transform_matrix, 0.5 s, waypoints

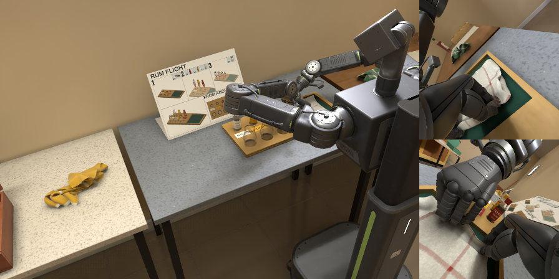R 516 21 27, -4 25 -97, 0 97 25, 0, tips 12 28 105, 18 40 105, 3 42 105, -11 39 102, -23 40 92. L 416 20 26, 1 7 -100, 0 100 7, 0, tips 12 -29 105, 17 -41 105, 3 -42 105, -11 -39 103, -24 -41 92. Base. Camera -605 841 991, 72 -27 -64, -42 -90 -9
right matrix: -0.999 0.000 -0.036 0.516 -0.009 0.969 0.248 0.021 0.035 0.248 -0.968 0.027; gripper: 0.000; thumb: 0.012 0.028 0.105; index: 0.018 0.040 0.105; middle: 0.003 0.042 0.105; ring: -0.011 0.039 0.102; little: -0.023 0.040 0.092
left matrix: -1.000 0.004 0.012 0.416 0.005 0.998 0.069 0.020 -0.012 0.069 -0.998 0.026; gripper: 0.000; thumb: 0.012 -0.029 0.105; index: 0.017 -0.041 0.105; middle: 0.003 -0.042 0.105; ring: -0.011 -0.039 0.103; little: -0.024 -0.041 0.092
base: 0.000 0.000 0.000

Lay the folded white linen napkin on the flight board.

right matrix: -0.999 0.000 -0.037 0.515 -0.009 0.969 0.249 0.021 0.036 0.249 -0.968 0.026; gripper: 0.026; thumb: 0.013 0.019 0.104; index: 0.018 0.059 0.106; middle: 0.003 0.058 0.105; ring: -0.011 0.058 0.102; little: -0.023 0.059 0.092
left matrix: -1.000 0.004 0.011 0.415 0.005 0.998 0.069 0.020 -0.011 0.069 -0.998 0.026; gripper: 0.024; thumb: 0.012 -0.021 0.105; index: 0.018 -0.058 0.106; middle: 0.003 -0.058 0.105; ring: -0.011 -0.058 0.102; little: -0.024 -0.060 0.092
base: 0.000 -0.001 0.000
